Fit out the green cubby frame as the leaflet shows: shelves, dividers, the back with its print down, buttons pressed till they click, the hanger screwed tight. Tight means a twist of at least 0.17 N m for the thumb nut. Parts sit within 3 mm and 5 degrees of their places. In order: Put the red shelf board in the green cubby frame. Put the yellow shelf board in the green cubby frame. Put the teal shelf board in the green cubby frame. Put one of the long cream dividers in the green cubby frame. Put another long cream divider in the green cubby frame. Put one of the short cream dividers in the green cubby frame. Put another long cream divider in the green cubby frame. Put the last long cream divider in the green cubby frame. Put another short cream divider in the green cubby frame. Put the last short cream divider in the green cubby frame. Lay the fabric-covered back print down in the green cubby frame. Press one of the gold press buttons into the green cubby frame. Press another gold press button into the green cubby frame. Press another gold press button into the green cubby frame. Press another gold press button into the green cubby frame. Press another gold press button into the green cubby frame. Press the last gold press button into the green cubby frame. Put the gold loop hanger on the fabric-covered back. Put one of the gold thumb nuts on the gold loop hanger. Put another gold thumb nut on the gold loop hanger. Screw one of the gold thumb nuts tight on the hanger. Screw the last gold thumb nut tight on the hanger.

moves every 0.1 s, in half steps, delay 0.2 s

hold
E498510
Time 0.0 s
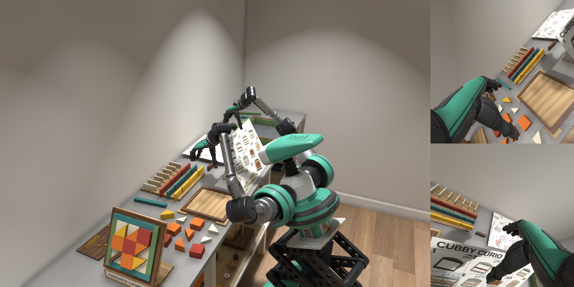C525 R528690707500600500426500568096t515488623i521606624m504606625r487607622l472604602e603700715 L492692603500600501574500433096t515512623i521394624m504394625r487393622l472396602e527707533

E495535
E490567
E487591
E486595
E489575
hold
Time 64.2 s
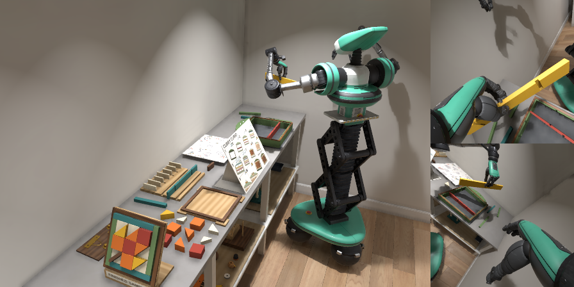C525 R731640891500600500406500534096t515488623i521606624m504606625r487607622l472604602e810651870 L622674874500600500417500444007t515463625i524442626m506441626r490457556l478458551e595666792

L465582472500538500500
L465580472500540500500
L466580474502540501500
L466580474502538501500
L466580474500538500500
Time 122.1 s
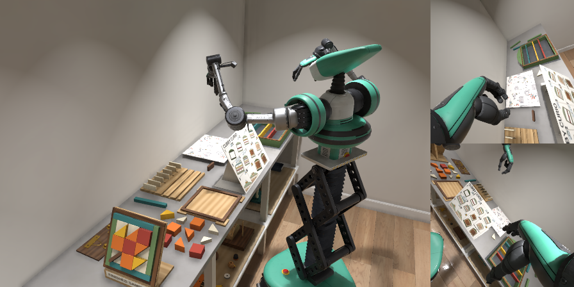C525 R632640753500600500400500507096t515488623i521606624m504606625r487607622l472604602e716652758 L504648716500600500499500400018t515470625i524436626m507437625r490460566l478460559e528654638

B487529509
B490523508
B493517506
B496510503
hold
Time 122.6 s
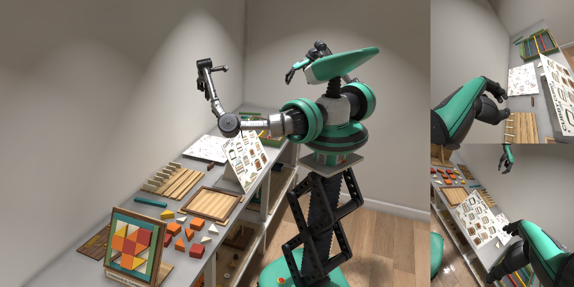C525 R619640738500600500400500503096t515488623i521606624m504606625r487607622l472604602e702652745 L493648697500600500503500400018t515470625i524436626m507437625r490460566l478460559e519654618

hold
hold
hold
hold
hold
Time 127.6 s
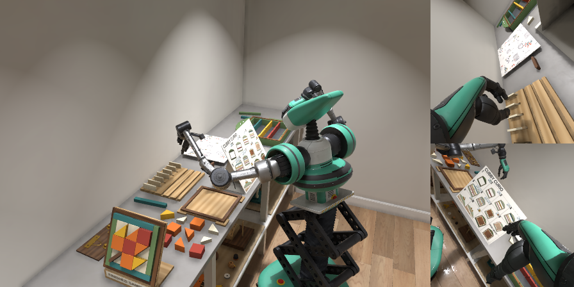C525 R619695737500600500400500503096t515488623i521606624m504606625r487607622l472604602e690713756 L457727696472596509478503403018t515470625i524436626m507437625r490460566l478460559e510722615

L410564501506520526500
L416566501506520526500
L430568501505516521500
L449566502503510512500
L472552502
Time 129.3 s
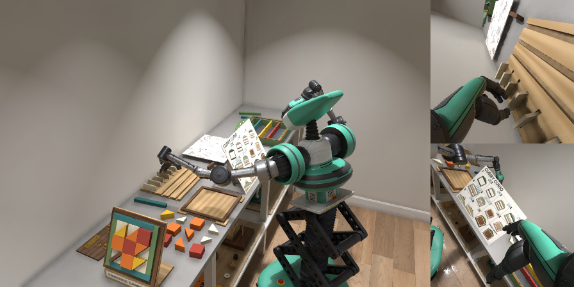C525 R619695737500600500400500503096t515488623i521606624m504606625r487607622l472604602e690713756 L428757696453585522458500409018t515470625i524436626m507437625r490460566l478460559e511725627

L501524498
L500516500
L500508500
L500502500499500502500
hold
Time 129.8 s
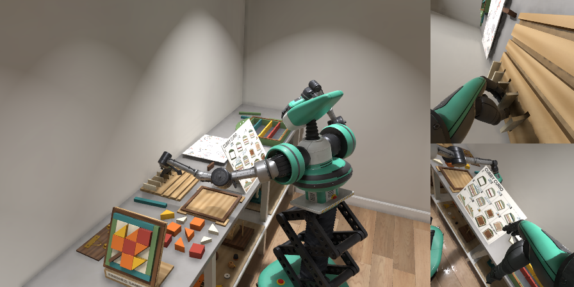C525 R619695737500600500400500503096t515488623i521606624m504606625r487607622l472604602e690713756 L429764696453585522458500409018t515470625i524436626m507437625r490460566l478460559e511728627

Lt500496500i500503500m500503500
Lt500494500i500505500m500505500
Lt500494500i500506500m500505500
Lt500494500i500506500m500505500
Lt500494500i500506500m500505500
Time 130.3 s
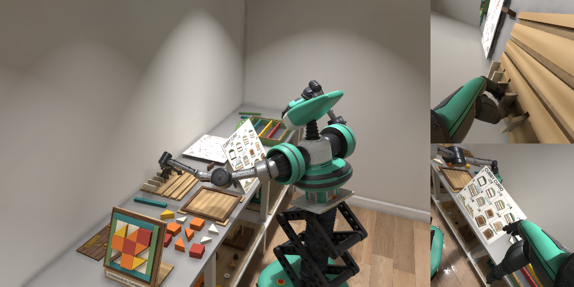C525 R619695737500600500400500503096t515488623i521606624m504606625r487607622l472604602e690713756 L429764696452585521458499409012t515466625i524439626m507440625r490460566l478460559e512728627

Lt500497500i500507500m500506500
Lt500494498i499503499m499502499
Lt501489496i499503498m499503498r500500498l501500498
Lt501487495i499504497m499503497r500500497
Lr500500497l501500497
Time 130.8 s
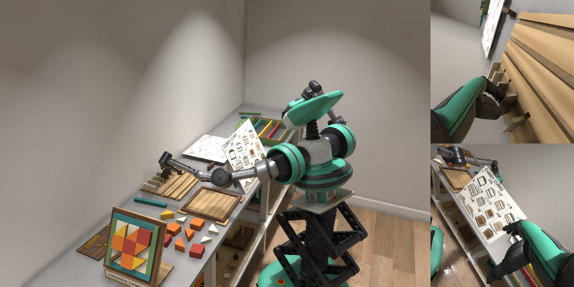C525 R619695737500600500400500503096t515488623i521606624m504606625r487607622l472604602e690713756 L429764696452585522458500409004t515463626i524445627m507445626r490460566l478460559e512728627

Lt501490497i499505498m500505497r500500497
Lr500500497l500500498
Lr500500497l500500498
hold
L500500500r500499497l500499498
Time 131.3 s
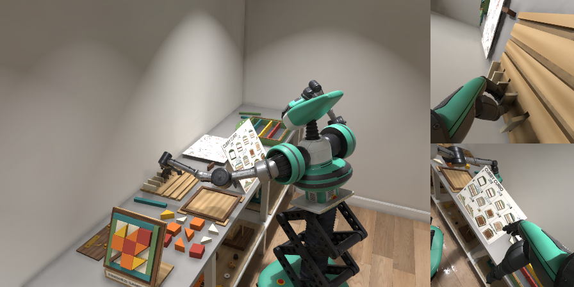C525 R619695737500600500400500503096t515488623i521606624m504606625r487607622l472604602e690713756 L429764696452585521458499409003t515461625i524443626m506443625r490460562l479460556e512728627

L500494500
L500482500t501491497m499504498r500499498l500499498
L500462500t501493498i499504499r500499499
L504442501m500504499r500498499
L512426501r499499500
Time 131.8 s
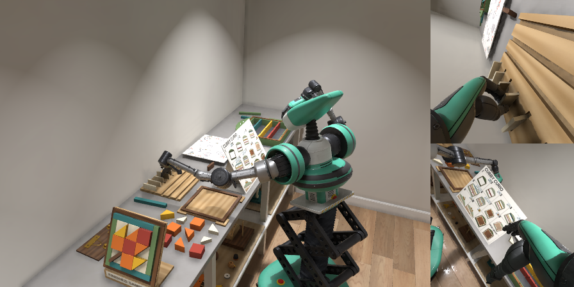C525 R618695737500600500400500503096t515488623i521606624m504606625r487607622l472604602e690713756 L429763696452585521458499409003t515461625i524443626m506443625r490459558l478459552e511728627

L528418503500498497500l500500501
L545414506500492490500
L563416509498488486500
L572418510497488483500t501491497i499505498m499504498
L576420511497488483500t501490497m499505498l501500499
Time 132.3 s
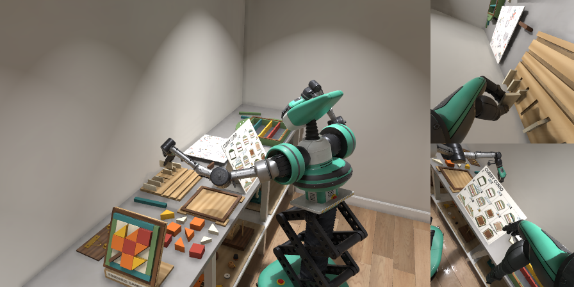C525 R619695737500600500400500503096t515488623i521606624m504606625r487607622l472604602e690713756 L435743697455587520462501408003t515462625i524443626m507443626r489458558l478459553e510725623

L576420511497488483500r500499499
L576420511496488485500r500499498
L576420511496488485500m500505497l500499499
L576422511497488483500
L576422511497488483500
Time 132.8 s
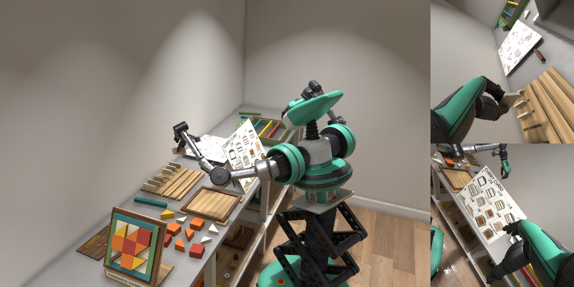C525 R619695737500600500400500503096t515488623i521606624m504606625r487607622l472604602e690713756 L455723700465593513472502404003t515461625i524444626m506444626r490457557l479459552e510723620

L576420511496488482500
L576420511495488484500
L576420511496488485500t501491497m500504498e498462530
L576422511496488485500t501492498i499504499m500503499r500500501e500458527
L576420511497488483500l501501501e500448520
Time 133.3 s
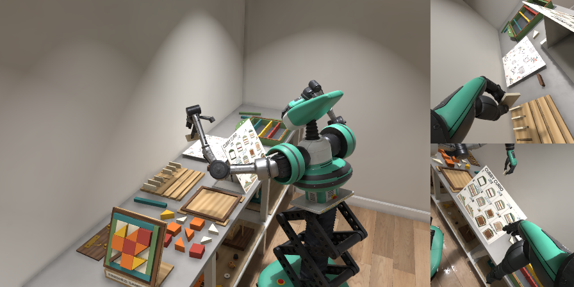C525 R619695737500600500400500503096t515488623i521606624m504606625r487607622l472604602e690713756 L474703703477597506483502401003t515461625i524444626m506444625r490457556l478458551e509716626

L576420511497488483500e500434510
L575422510496488485500m499504498r500501501e503430507
L575422510498488486500e506426509
L575424510499488484500l500500501e510432507
L570426509499488484500e513428507
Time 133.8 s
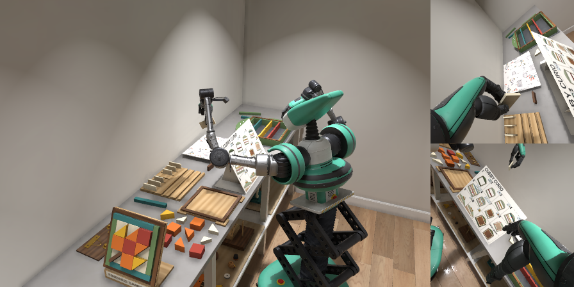C525 R619695737500600500400500503096t515488623i521606624m504606625r487607622l472604602e690713756 L494683705489599502494501400003t515461625i524443626m506443625r490458558l479459552e509702630

L559438508498490486500e513442509
L541456505499494492500e513458509
L524476505499496494500e507480510
L509490501
hold
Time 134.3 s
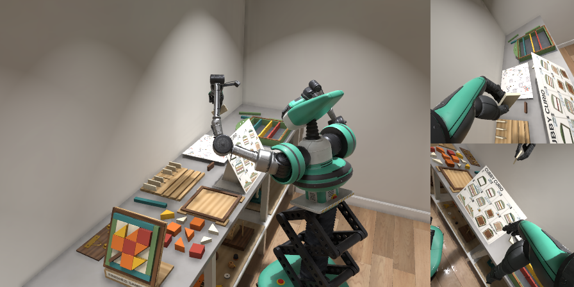C525 R619695737500600500400500503096t515488623i521606624m504606625r487607622l472604602e691713755 L509668707499600500503500400003t515461625i524443626m506443625r490458558l478459553e512686632

hold
hold
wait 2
B501494503
B502482509
B504469516
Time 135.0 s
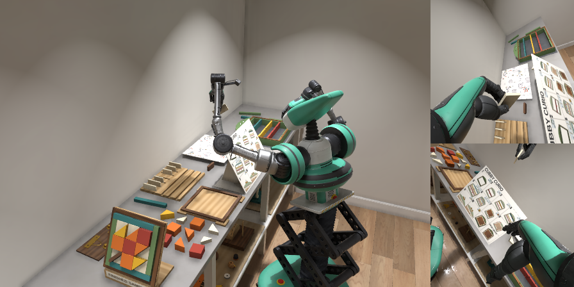C525 R619695737500600500400500503096t515488623i521606624m504606625r487607622l472604602e690713756 L510668708500600500503500400003t515461625i524443626m506443625r490458558l478459553e512685633

B506457522
B508447527
B509439531
B510435534
B511433535
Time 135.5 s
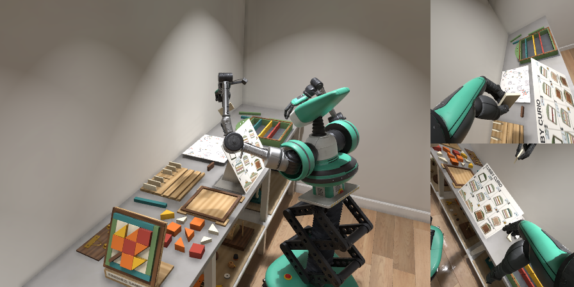C525 R626695750500600500400500496096t515488623i521606624m504606625r487607622l472604602e695713771 L519668713500600500510500401003t515461625i524443626m506443625r490458558l478459553e525685638

B511433535
B510436533
B509442530
B507451525
B505461520
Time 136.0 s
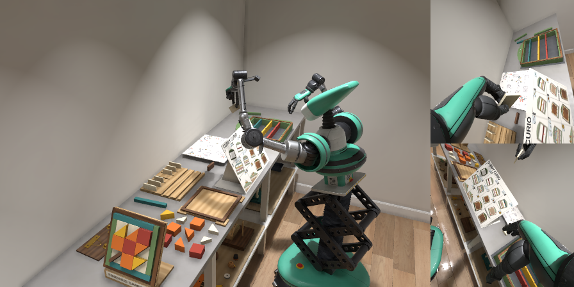C525 R635695773500600500401500484096t515488623i521606624m504606625r487607622l472604602e702713801 L534667723500600500522500403003t515461625i524443626m506443625r490458558l478459553e548685649

B503473514
B502486507
B500493504
B499488506
L499500496 B497477512
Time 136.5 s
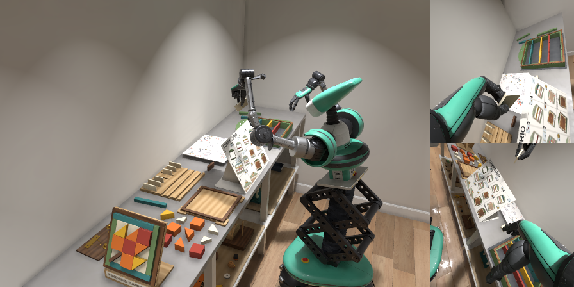C525 R639695783500600499402500479096t515488623i521606624m504606625r487607622l472604602e704713817 L540667728500600499527499404003t515461625i524443626m506443625r490458558l478459553e560685656

B497467517
B496458522
B495450526
B494445530
B495441531
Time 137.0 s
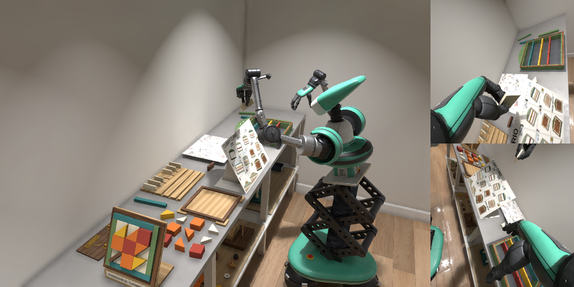C525 R644695791500600500404500474096t515488623i521606624m504606625r487607622l472604602e707713828 L549668731500600500533500405003t515461625i524443626m506443625r490458558l478459553e571685659

B495439532
B494439532
B494442531
B495447528
B496453525
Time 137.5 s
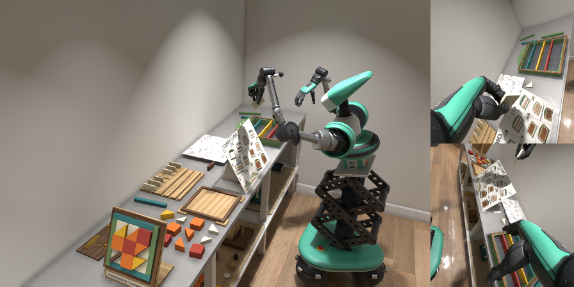C525 R654695808500600500407500463096t515488623i521606624m504606625r487607622l472604602e712713851 L566668738500600500543500410003t515461625i524443626m506443625r490458558l478459553e595685669

B496461521
B497471515
B498482509
hold
hold
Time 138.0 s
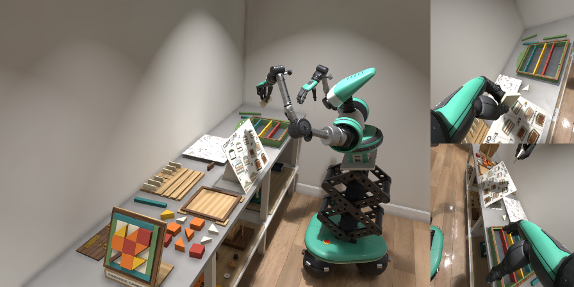C525 R659695821500600500410500456096t515488623i521606624m504606625r487607622l472604602e714713869 L577667744500600500549500413003t515461625i524443626m506443625r490458558l478459553e612685678

hold
hold
hold
hold
hold
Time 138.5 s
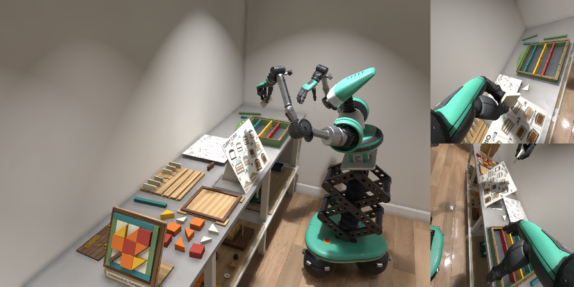C525 R659695821500600500410500456096t515488623i521606624m504606625r487607622l472604602e714713871 L577668743500600500550500413003t515461625i524443626m506443625r490458558l478459553e614685679

hold
L504508509499504503500
L512520525500508504500
L523538547500514509500
L530552561500518513500
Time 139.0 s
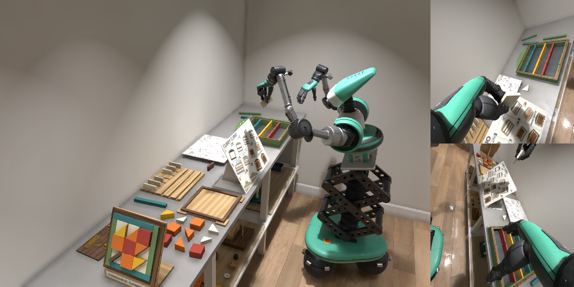C525 R659695821500600500410500456096t515488623i521606624m504606625r487607622l472604602e714713871 L577669745499600499548500412003t515461625i524443626m506443625r490458558l478459553e614686679

L536562574499522516500
L539566579500526518500t500491497i499506498
L540568581500526518500t500492497i499505498m500503499
L540568581500526518500i499506498m500504499e492528515
L540568581499526516500i499504499
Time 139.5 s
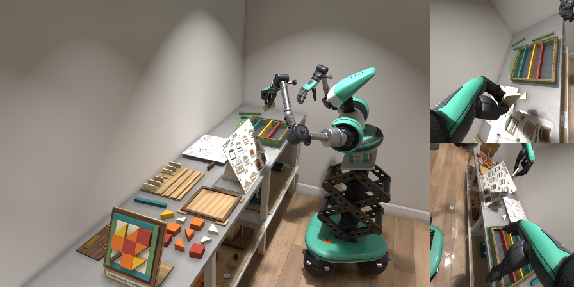C525 R659695821500600500410500456096t515488623i521606624m504606625r487607622l472604602e714713871 L585683762486599500531504405003t515461625i524444626m506443625r490458558l478459553e611694680

L540568581499526516500i499504498
L539568579500526518500
L539570579500524518500m500504498
L539570579500524518500t501492498i499504499
L540568581498526519500t501491497
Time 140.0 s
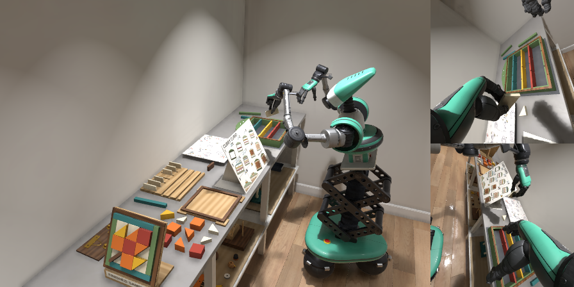C525 R659695821500600500410500456096t515488623i521606624m504606625r487607622l472604602e714713871 L594701783471596503508506401003t514462625i524444625m506443626r490458558l478459553e609701687

L540568581500526518500t502490497i499505499r500499499l500500499
L539568579500526518500m499505498e499522543
L539568579500526518500i499506498r500499498l500499499
L537568580500526518500t501490497l500499499
L537570580500526518500
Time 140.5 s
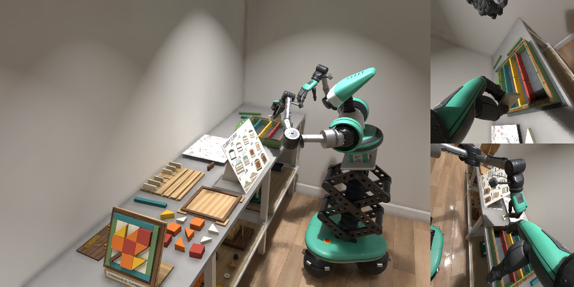C525 R659695821500600500410500456096t515488623i521606624m504606625r487607622l472604602e714713871 L603718803458590509485504401003t515461625i524444626m506443626r490457557l478459552e608708698

L536570578500526518500
L536570574498526519500
L533570566500526518500
L523566551500518513500
L514560533
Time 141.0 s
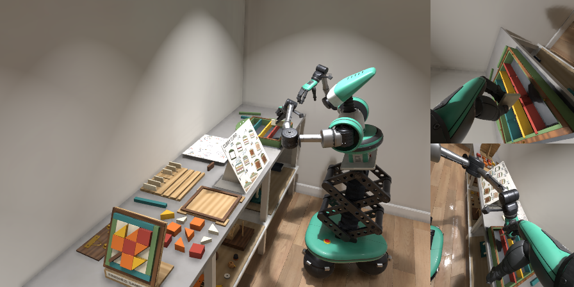C525 R659695821500600500410500456096t515488623i521606624m504606625r487607622l472604602e714713871 L612736824447583519463497407003t514462625i524444626m506443626r490457556l478458551e609714712

L505546515e504516507
L502530504t502491497i499505498
L499514498t502492498i499504499m500504498r500500501l501501501
hold
Lt501492498r500501501
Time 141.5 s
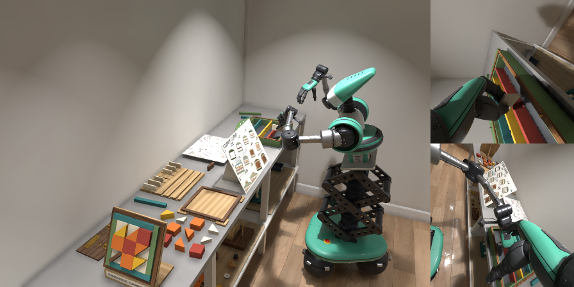C525 R659695821500600500410500456096t515488623i521606624m504606625r487607622l472604602e714713871 L615748830445581522458496409003t515462625i524444626m506443626r490457556l478458551e611719717

Li499504498r500501501l501500501
hold
L500502500502500499500
L498508501504498500500
L498514501507496501500
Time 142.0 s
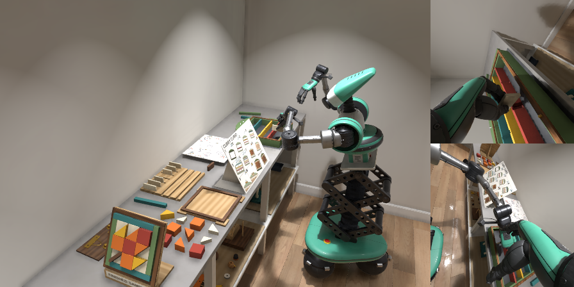C525 R659695821500600500410500456096t515488623i521606624m504606625r487607622l472604602e714713871 L615748830445581522458496409003t515462625i524444625m506444626r490458558l479459553e611720717

L498516501509496500500
L500514500507498501500
L500510500
L502506499501502502500
L501504497501504502500
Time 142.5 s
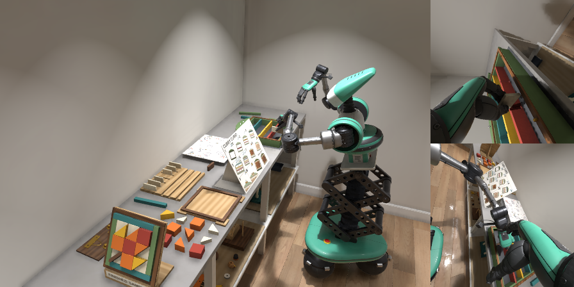C525 R659695821500600500410500456096t515488623i521606624m504606625r487607622l472604602e714713871 L614751830444579525460501408003t515462625i524444625m506444626r490458558l479459553e612723715

L500502496501508502500
L498500496500508500500
L499502498499504498500
L500504500498498496500
L503504501497496495500
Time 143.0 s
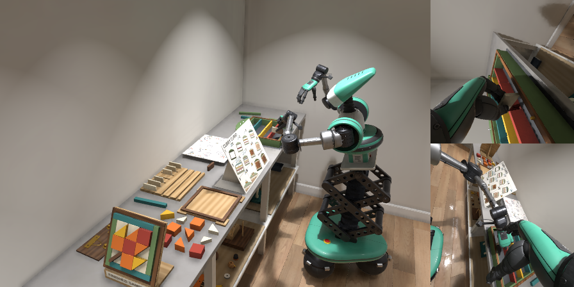C525 R659695821500600500410500456096t515488623i521606624m504606625r487607622l472604602e714713871 L614752830445579528456501410003t515462625i524444625m506444626r490458558l479459553e611724714

hold
hold
hold
hold
hold
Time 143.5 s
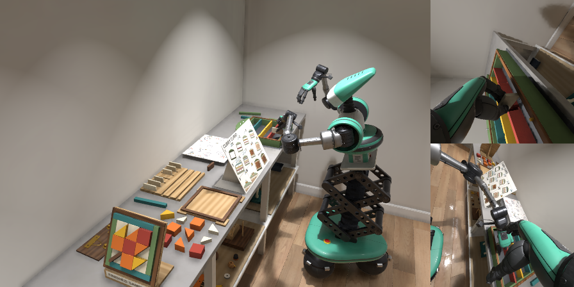C525 R659695821500600500410500456096t515488623i521606624m504606625r487607622l472604602e714713871 L614753830447580526457501410003t515462625i524444625m506444626r490458558l479459553e611724714

L503500501
hold
hold
hold
L500500500497498499500
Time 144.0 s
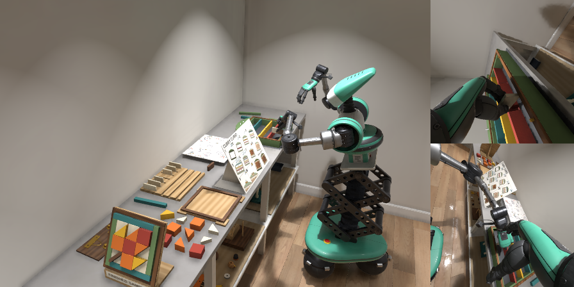C525 R659695821500600500410500456096t515488623i521606624m504606625r487607622l472604602e714713871 L615753830447580526457501410003t515462625i524444625m506444626r490458558l479459553e612724715

L501500502492496497500
L501500502493496495500
L498500501496498495500
L498500501498500496500
L500500500498502496500
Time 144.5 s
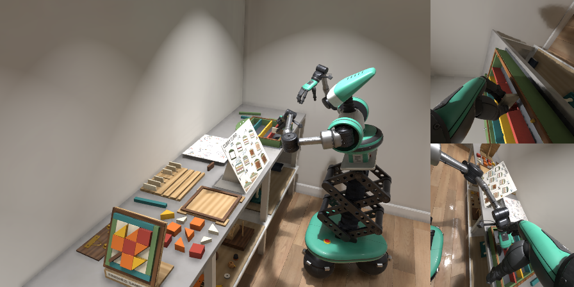C525 R659695821500600500410500456096t515488623i521606624m504606625r487607622l472604602e714713871 L615753830448583522459499409003t514462625i524444625m506443626r490458558l479459553e612723716

L500500500498504496500
L498500501498504496500
L498502501498500496500
L498506501
hold
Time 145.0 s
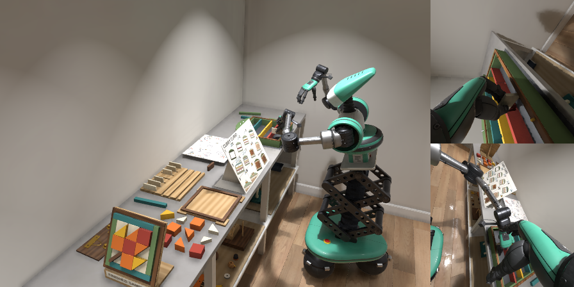C525 R659695821500600500410500456096t515488623i521606624m504606625r487607622l472604602e714713871 L614754830451584522457498410003t515462625i524444625m506444625r490458558l479459553e612723717

L500502500500498500500
hold
hold
L502504499
L502510499501500502500
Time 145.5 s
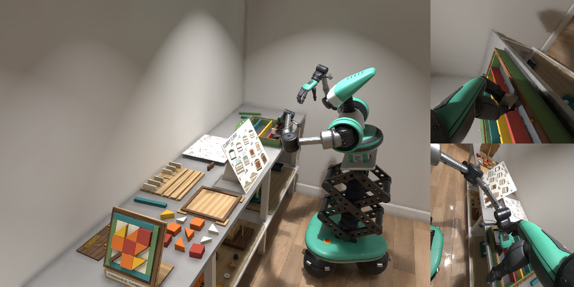C525 R659695821500600500410500456096t515488623i521606624m504606625r487607622l472604602e714713871 L614755830451585521459499409003t515462625i524444625m506444625r490458558l479459553e612723717

L500518500
L500524500
L500530500
L502530499
L500524500
